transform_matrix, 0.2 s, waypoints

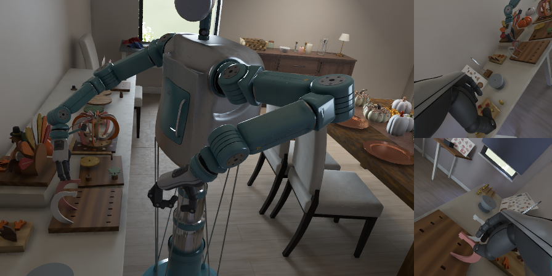R 470 -136 186, -9 3 -100, 34 94 0, 13, tips 15 32 124, 24 60 125, 7 61 125. L 318 453 411, 0 0 -100, -82 57 0, 20, tips 17 -22 106, 17 -71 108, 6 -44 74. Base. Camera 601 1005 907, -49 -76 -43, -86 49 11
right matrix: -0.937 0.337 -0.086 0.470 0.335 0.941 0.034 -0.136 0.093 0.003 -0.996 0.186; gripper: 0.013; thumb: 0.015 0.032 0.124; index: 0.024 0.060 0.125; middle: 0.007 0.061 0.125
left matrix: -0.572 -0.820 -0.004 0.318 -0.820 0.572 -0.003 0.453 0.005 0.002 -1.000 0.411; gripper: 0.020; thumb: 0.017 -0.022 0.106; index: 0.017 -0.071 0.108; middle: 0.006 -0.044 0.074
base: 0.000 0.000 0.000

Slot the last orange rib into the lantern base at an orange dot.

right matrix: -0.937 0.337 -0.086 0.471 0.335 0.941 0.035 -0.138 0.093 0.004 -0.996 0.175; middle: 0.007 0.060 0.125
left matrix: -0.572 -0.820 -0.005 0.318 -0.820 0.572 -0.003 0.453 0.005 0.003 -1.000 0.411; middle: 0.006 -0.043 0.074
